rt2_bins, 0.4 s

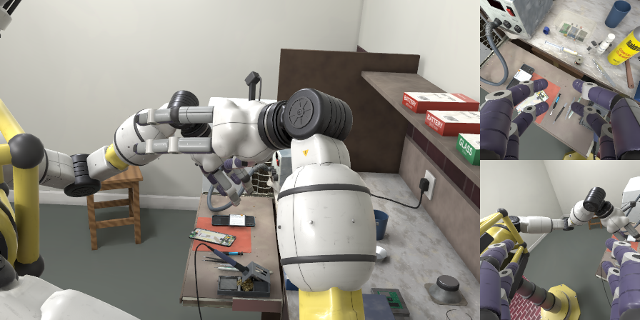R 492 -109 568, -20 90 -38, 94 6 -34, 202, tips 29 -117 235, 29 116 235, -29 116 235, -29 -116 235. L 821 210 254, 54 -5 -84, -7 -100 1, 54, tips 29 40 234, 29 -40 234, -29 -39 234, -29 40 235. Camera 31 -970 920, 52 77 -37, 84 -55 4

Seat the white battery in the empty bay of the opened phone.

0 128 128 128 128 128 128 0 128 128 128 128 128 128 128 128 128 128 128 128 155 180 100 129 129 188 186 128 128 128 128 128 128 128 128 128 128 128 128
